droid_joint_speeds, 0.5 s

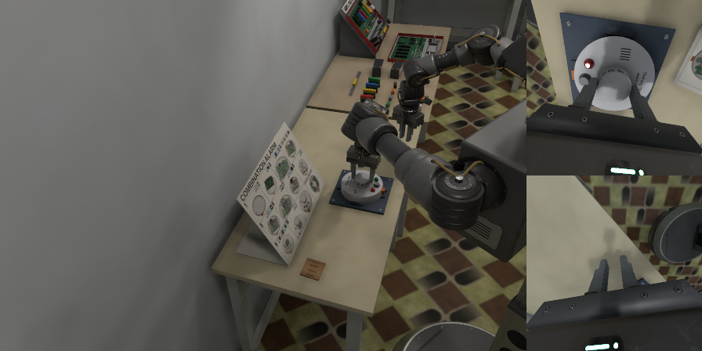R joints 95 24 -125 75 -59 12 53, 604 -275 107, 0 0 -100, -100 0 0, 22. L joints 88 -12 -125 56 -59 17 -83, 575 -11 73, 0 0 -100, 91 41 0, 57. Torso joints 804. Base. Camera -306 984 1227, 64 -41 -65, -60 -79 -9

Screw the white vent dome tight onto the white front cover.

[0.00, 0.00, 0.00, 0.00, 0.00, 0.00, 0.00, 0.80, 0.01, -0.01, -0.05, 0.00, 0.04, 0.04, -1.66, 0.54, 0.001, 0.000, 0.000, 0.000]
